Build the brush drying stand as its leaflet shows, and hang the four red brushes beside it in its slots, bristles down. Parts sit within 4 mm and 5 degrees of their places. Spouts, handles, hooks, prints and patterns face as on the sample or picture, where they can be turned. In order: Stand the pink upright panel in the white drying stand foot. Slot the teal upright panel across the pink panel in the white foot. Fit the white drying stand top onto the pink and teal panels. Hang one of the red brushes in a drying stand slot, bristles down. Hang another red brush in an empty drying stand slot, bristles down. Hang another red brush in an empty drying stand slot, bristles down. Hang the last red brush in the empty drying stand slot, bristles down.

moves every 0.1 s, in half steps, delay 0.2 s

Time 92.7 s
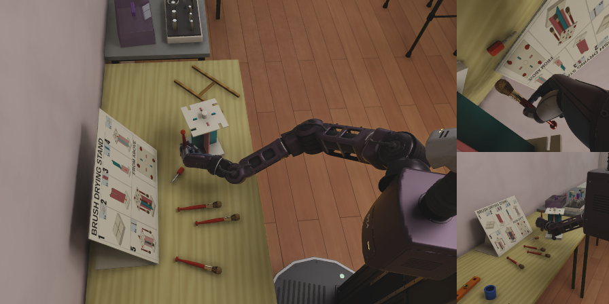C558 R479782431455501590410500455003t513528604i514549605m506538552r492535547l482535542e576748419

hold
hold
R507496502501500504500
R515494506500500506500
R519496506497500505500
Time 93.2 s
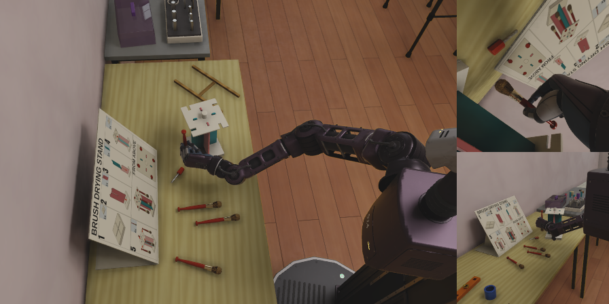C558 R479782431456500590410499456003t513528604i514549605m506538552r492535547l482535542e576748419

R519496506
R519496506501500502500t503512496r500501500
R516498505
R516498503
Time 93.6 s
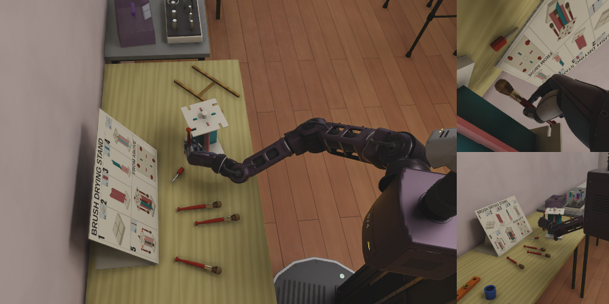C558 R483782433456499590410497456003t513528604i514549605m506538552r492535547l482535542e579748421

R515500506
R511502503
R506504500
R504502499
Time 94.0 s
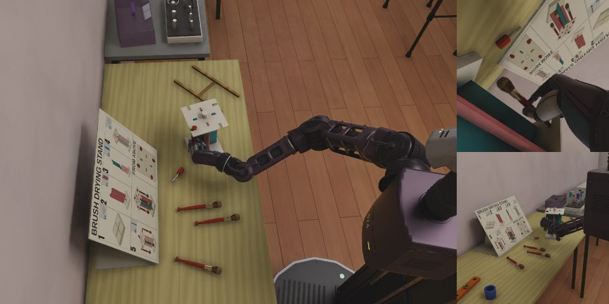C558 R486782434456499590410496456003t515528604i514549605m506538552r492536547l482535542e581748423

hold
hold
R499498496t500512496
R498498494
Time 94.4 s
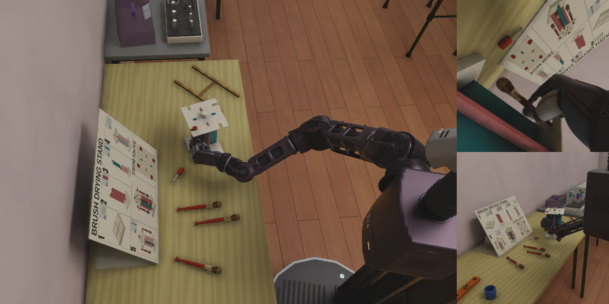C558 R486782434456499590410496456003t515528604i514549605m506538552r492536547l482535542e582748423

hold
hold
hold
Rt500506498i500494498
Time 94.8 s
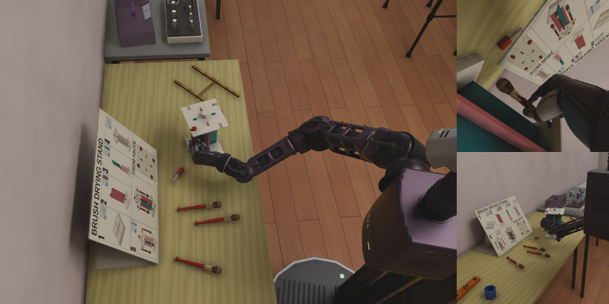C558 R486782434456499590410496456003t514528604i514549605m506538552r492536547l482535542e581748423

Rt501500500i500499500
Rt500498500i500502500
Rt500496500i500504500
Rt500494500i500507500m500500502r500500501l500500501
Rt499495500i499506500m500498504r500497503l500498504
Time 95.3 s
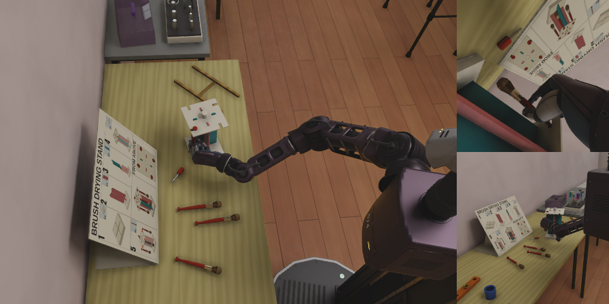C558 R486782434456499590410496456006t514526604i514550606m506538552r492536547l482535542e581748423

Rt499498500m500499505r500498505l500499503
Rm500500505r500499503l501498503
Rm500500505r500500502l501499504
Rm499500504r500500502
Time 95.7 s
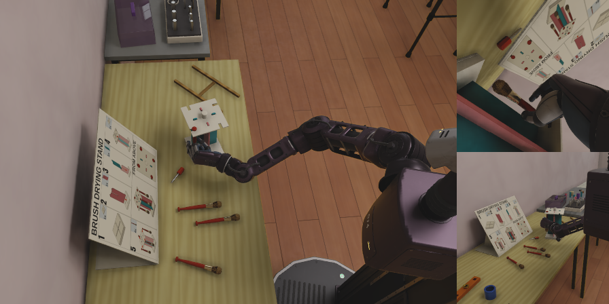C558 R486782434456499590410496456013t513521604i513557606m506537556r492534550l481533545e581748423

hold
Rm500500502r500500502
Rl500500501
R503498495m500500501r500500502
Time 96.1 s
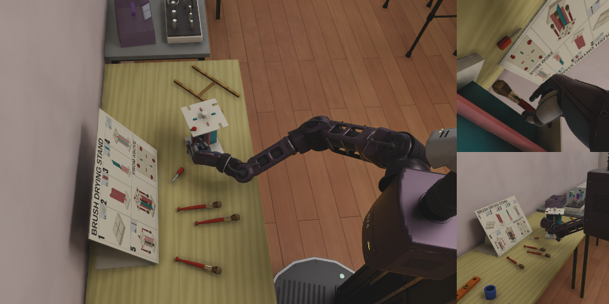C558 R486782434456499590410496456013t513522604i513557606m505537562r492534554l482532549e581748423

R504498488
R512498473e503500503
R523500454e507504502
R523496437496496493500t500498500i500502500
R513492424488492483500
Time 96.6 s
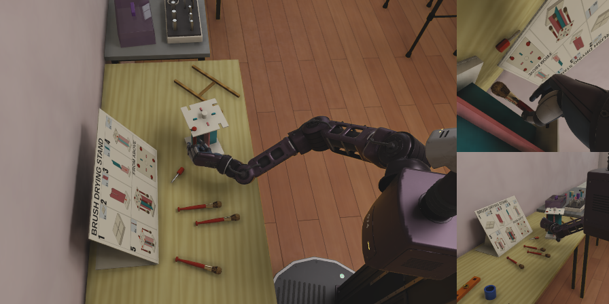C558 R487782430456499590410496456013t513522604i513557606m505537562r492534555l482532550e582749423

R503490419482490477500
R499492416479488473500t500499500
R499494416478486472500
R500496418478486472500e478488497
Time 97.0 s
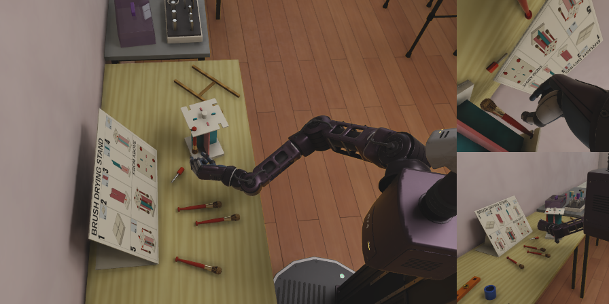C558 R489782414452514586413503451015t513520604i513559606m505537562r492534555l482532550e582748423

R501498420478486472500e473486494
R501500422478486472500e472488490
R502500423478486472500
R502500423476486472500
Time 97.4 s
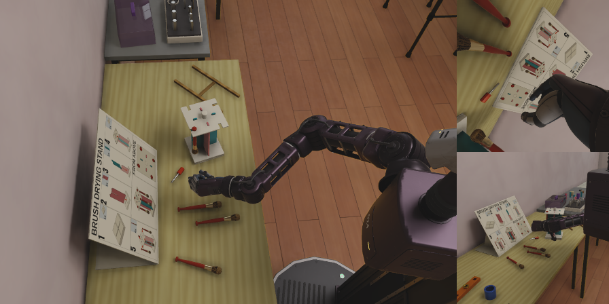C558 R489782399449535578419511442016t513520604i513559606m505537562r492534555l482532550e578747422

R503502425476486472500
R502504430478486472500
R502504430478486472500
R503506432477486474500
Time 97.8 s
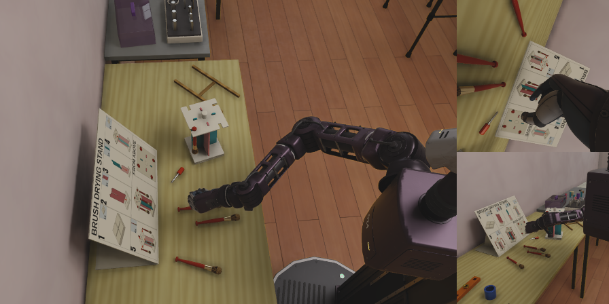C558 R490783381451560563430516431016t513520604i513559606m505537562r492534555l482532550e570745418

R503506434477484474500
R503508434476484472500
R503508438476484472500
R503510440478484472500
